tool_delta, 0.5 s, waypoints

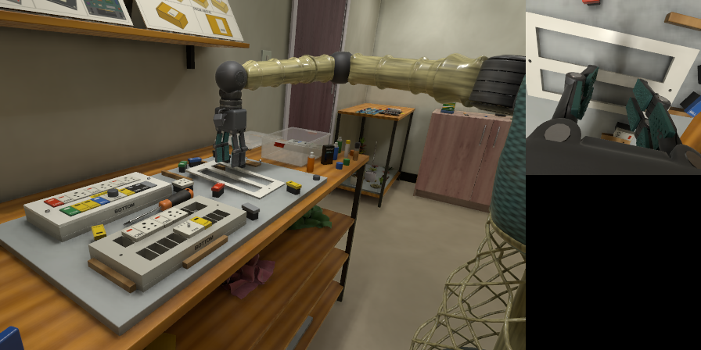R -84 274 901, 0 100 0, -79 0 62, 53. Base. Camera 1138, 2 34 94, 100 -5 0

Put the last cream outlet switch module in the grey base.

R377555504500499505500 B500500500
